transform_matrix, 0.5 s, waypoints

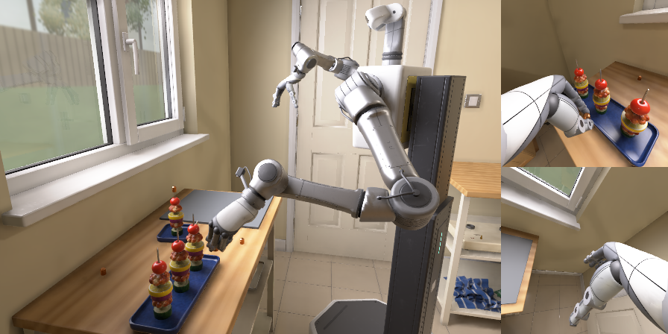R 559 -58 429, 0 0 -100, 100 0 0, 104, tips 9 -10 133, 25 112 135, 7 113 135, -11 113 131. L 192 708 125, 42 4 -90, 11 -99 1, 4, tips 16 -34 134, 18 -60 135, 7 -47 73, -11 -45 65. Base. Camera -397 1192 536, 67 -70 -26, -73 -69 -1
right matrix: 0.000 1.000 -0.002 0.559 1.000 0.000 -0.002 -0.058 -0.002 -0.002 -1.000 0.429; gripper: 0.104; thumb: 0.009 -0.010 0.133; index: 0.025 0.112 0.135; middle: 0.007 0.113 0.135; ring: -0.011 0.113 0.131
left matrix: 0.899 0.110 0.424 0.192 0.103 -0.994 0.040 0.708 0.426 0.008 -0.905 0.125; gripper: 0.004; thumb: 0.016 -0.034 0.134; index: 0.018 -0.060 0.135; middle: 0.007 -0.047 0.073; ring: -0.011 -0.045 0.065
base: 0.000 0.000 0.000

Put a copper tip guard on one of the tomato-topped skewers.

left matrix: 0.875 0.260 0.408 0.184 0.237 -0.966 0.108 0.807 0.422 0.002 -0.906 0.187; gripper: 0.000; thumb: 0.017 -0.043 0.132; index: 0.019 -0.052 0.132; middle: 0.007 -0.048 0.070; ring: -0.011 -0.045 0.063
